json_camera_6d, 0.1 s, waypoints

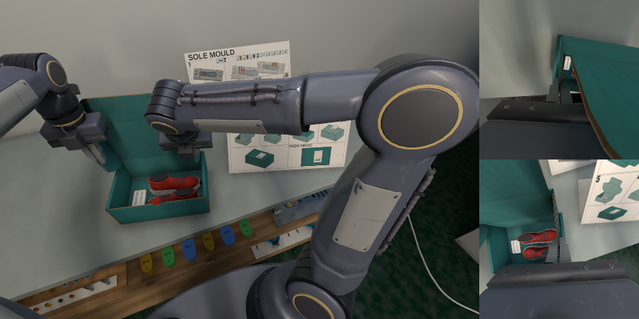R -121 -26 565, -5 26 96, 100 -7 6, 2. L -354 -3 545, 1 64 76, 98 -16 13, 2. Base. Head -21 50. Camera 630, 0 -64 -77
{"right": {"position": [-0.121, -0.026, 0.565], "rotation": [-0.080, -0.963, 0.257, 0.996, -0.065, 0.065], "gripper": 0.002}, "left": {"position": [-0.354, -0.003, 0.545], "rotation": [-0.204, -0.747, 0.632, 0.979, -0.160, 0.128], "gripper": 0.002}, "base": [0.000, 0.000, 0.000], "head": [-0.373, 0.881]}

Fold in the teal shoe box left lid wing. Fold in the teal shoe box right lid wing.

{"right": {"position": [-0.118, 0.003, 0.569], "rotation": [-0.069, -0.996, 0.065, 0.995, -0.064, 0.073], "gripper": 0.000}, "left": {"position": [-0.351, 0.025, 0.548], "rotation": [-0.202, -0.859, 0.470, 0.979, -0.167, 0.116], "gripper": 0.000}, "base": [0.000, 0.000, 0.000], "head": [-0.365, 0.881]}
